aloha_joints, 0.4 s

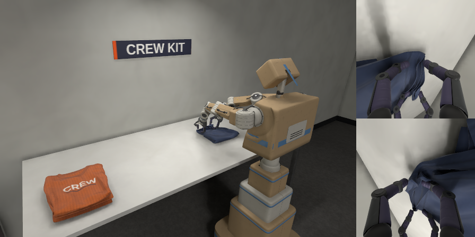R joints 86 -13 -130 24 -37 15 -29, 644 -70 832, 49 17 -86, -87 10 -48, 28, tips 0 -24 145, 0 20 145. L joints 86 -13 -130 23 -37 17 -30, 643 69 832, 48 -19 -86, 88 10 47, 29, tips 0 24 145, 0 -21 145. Torso joints 472. Base. Camera -679 1197 1633, 77 -52 -37, -56 -83 1
[1.499, -0.223, -2.273, 0.403, -0.645, 0.289, -0.516, 0.23, 0.000, 0.024, 0.145, 0.000, -0.021, 0.145, 1.505, -0.219, -2.273, 0.421, -0.650, 0.268, -0.511, 0.22, 0.000, -0.024, 0.145, 0.000, 0.020, 0.145, 0.472, 0.000, 0.000, 0.000]

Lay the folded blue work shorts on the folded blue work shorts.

[1.496, -0.243, -2.301, 0.359, -0.643, 0.327, -0.508, 0.31, 0.000, 0.028, 0.147, 0.000, -0.028, 0.147, 1.502, -0.237, -2.296, 0.379, -0.648, 0.302, -0.508, 0.12, 0.000, -0.018, 0.144, 0.000, 0.014, 0.144, 0.472, 0.000, 0.000, 0.000]
